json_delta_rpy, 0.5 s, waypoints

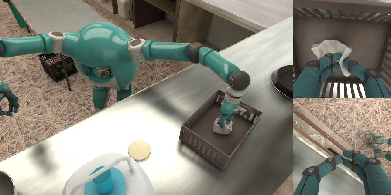R 573 -220 139, -1 0 -100, -100 3 1, 3, tips 0 -10 145, 12 10 147, -12 9 147. L 458 667 88, 3 2 -100, 83 -56 2, 0, tips 0 10 146, 12 -8 147, -12 -7 146. Camera 1063 426 816, -69 -11 -71, -15 99 0

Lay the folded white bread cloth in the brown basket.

{"right": {"position": {"x": 0.0, "y": -0.1, "z": -0.1}, "grip": 0.03, "thumb": {"thumb_x": 0.0, "thumb_y": 0.0, "thumb_z": 0.4}, "index": {"index_x": 0.0, "index_y": -0.3, "index_z": -0.1}, "middle": {"middle_x": 0.0, "middle_y": 0.3, "middle_z": 0.3}}, "left": {"position": {"x": 33.7, "y": -20.0, "z": -42.8}, "rotation": {"roll": -1.6, "pitch": 1.2, "yaw": 0.0}, "thumb": {"thumb_x": 0.0, "thumb_y": -9.0, "thumb_z": -3.7}, "index": {"index_x": 0.0, "index_y": 6.5, "index_z": -2.5}, "middle": {"middle_x": 0.0, "middle_y": 5.9, "middle_z": -2.4}}}
